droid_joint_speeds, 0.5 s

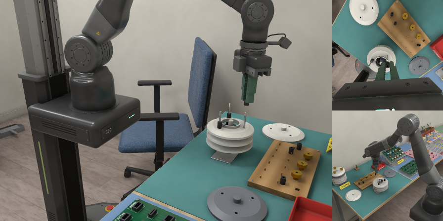R joints -13 37 84 0 58 -32, 564 48 185, 0 0 -100, 70 -71 0, 12. Torso joints 509. Base. Camera 745 -754 480, -44 81 -39, 88 47 0

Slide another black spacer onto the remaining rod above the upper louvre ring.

[0.00, 0.05, 0.03, 0.00, -0.08, 0.00, 0.92, 0.000, 0.000, 0.000, 0.000]
